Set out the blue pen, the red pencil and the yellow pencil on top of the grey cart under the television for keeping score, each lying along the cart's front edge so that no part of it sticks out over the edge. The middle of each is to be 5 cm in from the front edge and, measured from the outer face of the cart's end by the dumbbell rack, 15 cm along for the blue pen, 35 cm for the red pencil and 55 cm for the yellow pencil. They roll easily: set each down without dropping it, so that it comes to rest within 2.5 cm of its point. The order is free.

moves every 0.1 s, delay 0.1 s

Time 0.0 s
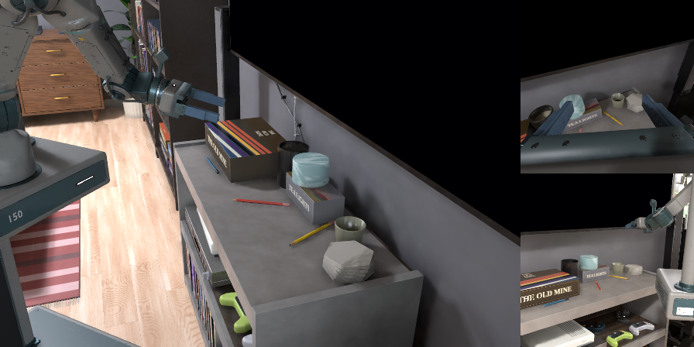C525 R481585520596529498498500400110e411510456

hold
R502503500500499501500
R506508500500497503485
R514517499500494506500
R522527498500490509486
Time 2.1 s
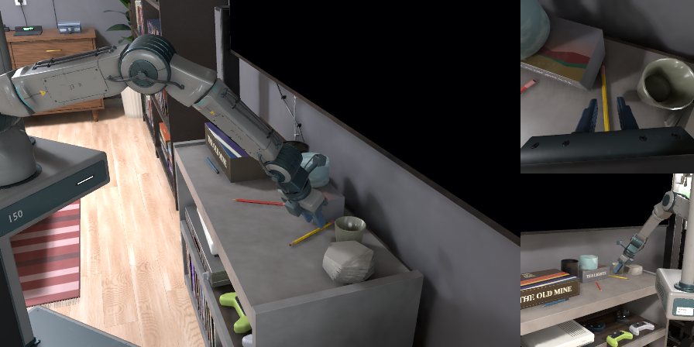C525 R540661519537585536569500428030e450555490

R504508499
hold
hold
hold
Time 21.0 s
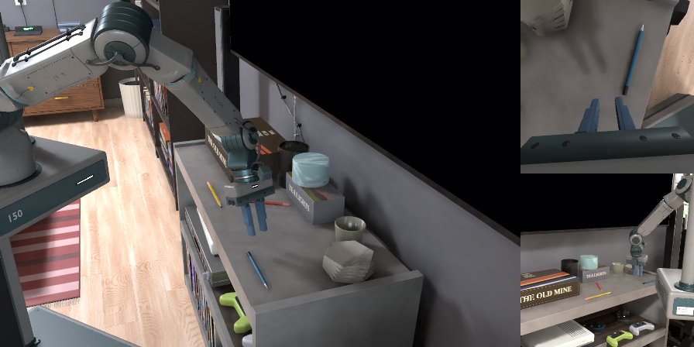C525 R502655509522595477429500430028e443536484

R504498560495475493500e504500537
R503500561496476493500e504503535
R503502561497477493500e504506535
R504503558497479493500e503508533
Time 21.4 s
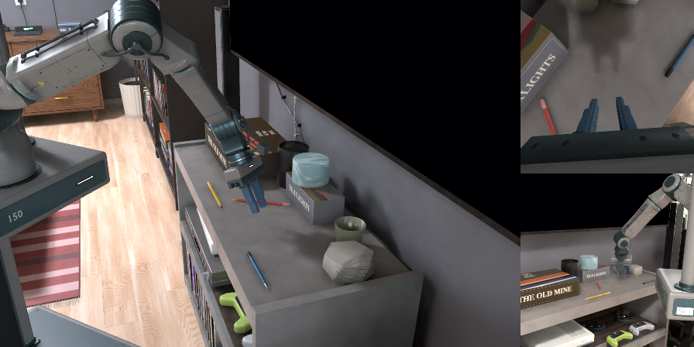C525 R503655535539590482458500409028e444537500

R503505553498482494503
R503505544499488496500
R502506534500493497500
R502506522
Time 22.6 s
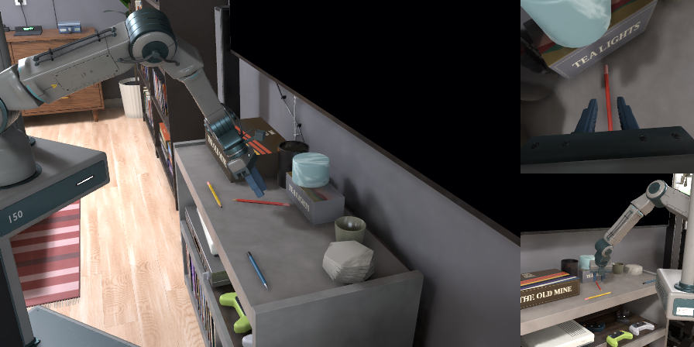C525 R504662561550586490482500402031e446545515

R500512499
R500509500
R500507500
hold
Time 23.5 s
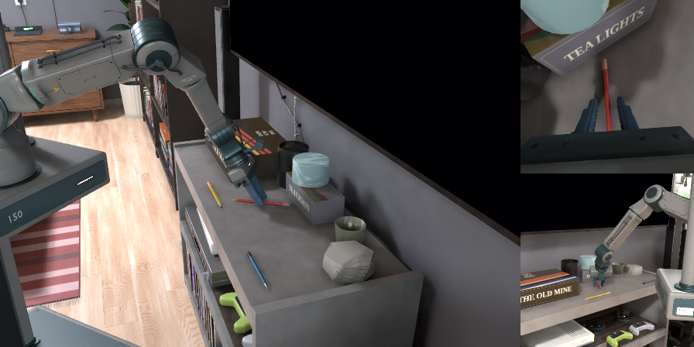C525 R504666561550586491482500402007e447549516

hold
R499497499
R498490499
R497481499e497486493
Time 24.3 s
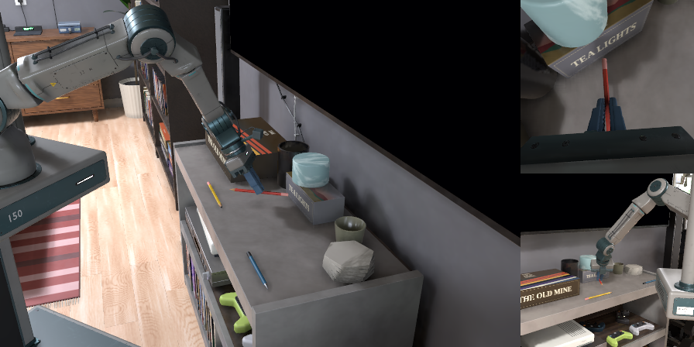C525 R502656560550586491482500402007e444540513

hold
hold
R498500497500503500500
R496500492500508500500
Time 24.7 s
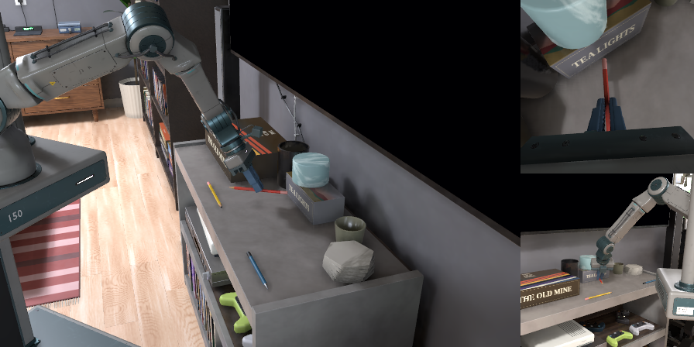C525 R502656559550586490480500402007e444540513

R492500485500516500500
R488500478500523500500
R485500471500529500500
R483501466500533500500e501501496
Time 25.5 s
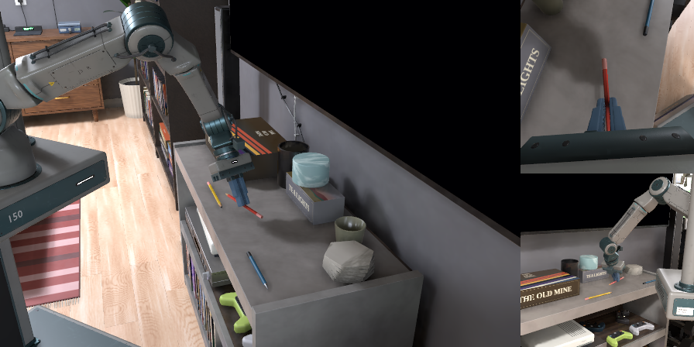C525 R490658535527586457415500447007e445540510

R485511471500520501500
R488514477500512500500
R493513486500506500500
R497511494
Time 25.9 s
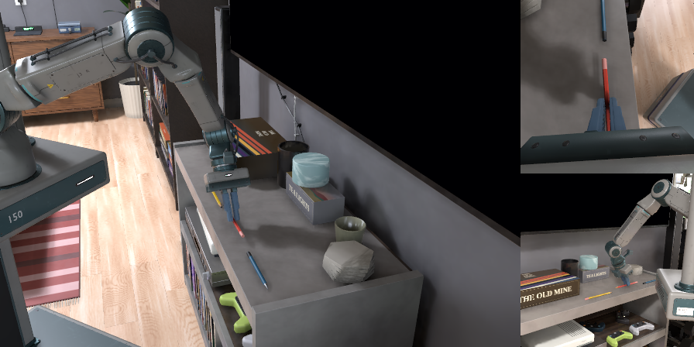C525 R485663525517586452406500466007e446543507

R499509498
R499508499
R500504500
hold
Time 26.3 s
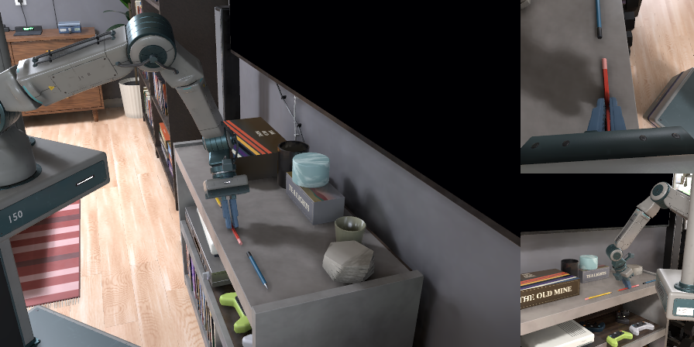C525 R485666524517586452406500466007e447545507

hold
R500501500500500500515
hold
R500500500
hold
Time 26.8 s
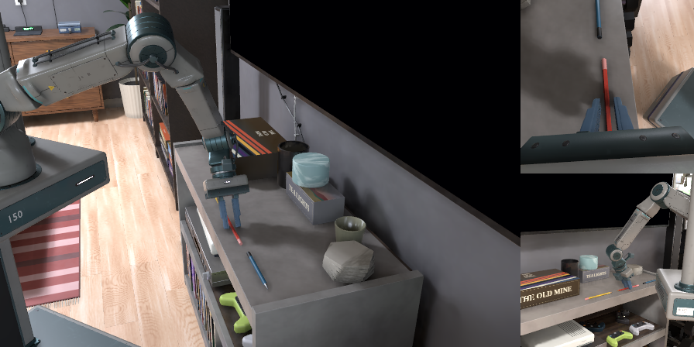C525 R485666524517586452406500466022e447545507

hold
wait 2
R500492501
R499481502
R494464507e490474494
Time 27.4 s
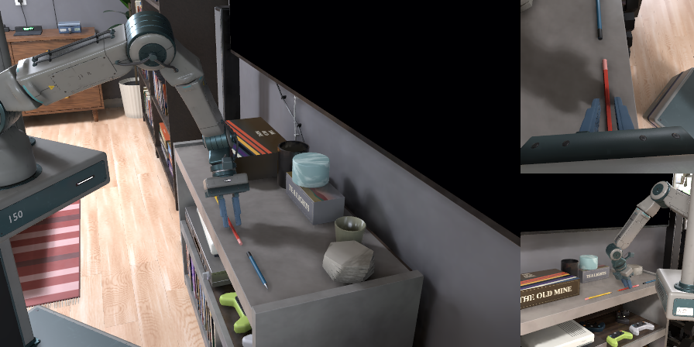C525 R485662525517586452406500466022e446542507

R489453512500500500519
R486452516
R486459518500500500527
R490472515
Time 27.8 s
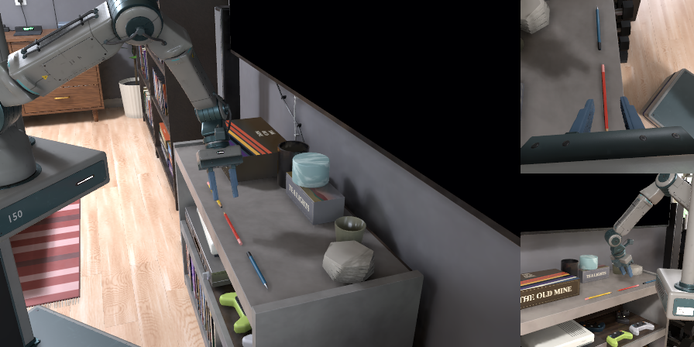C525 R480643531518586452406500466060e439528507

R494483510
R497493505
R499498502
hold
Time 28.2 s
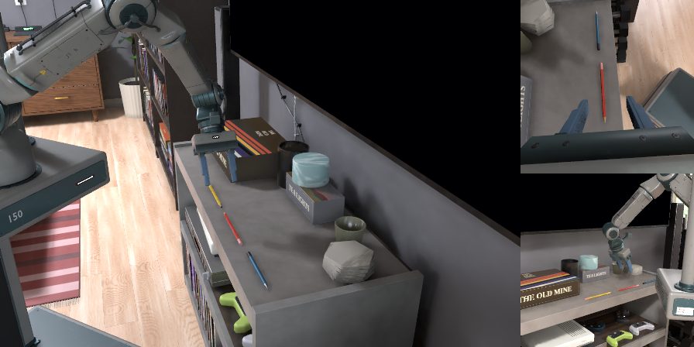C525 R478638534517586452406500466060e437525508

hold
hold
hold
hold
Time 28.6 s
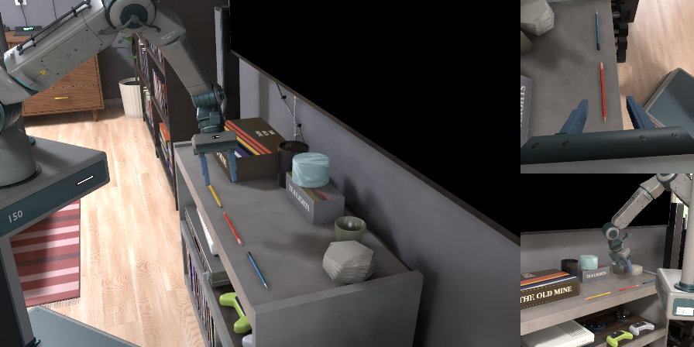C525 R478638534517586452406500466060e437525508

hold
hold
hold
hold
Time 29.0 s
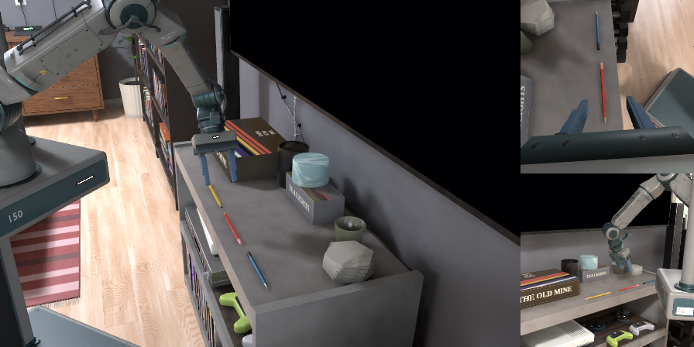C525 R478639534517586452406500466060e437525508

done
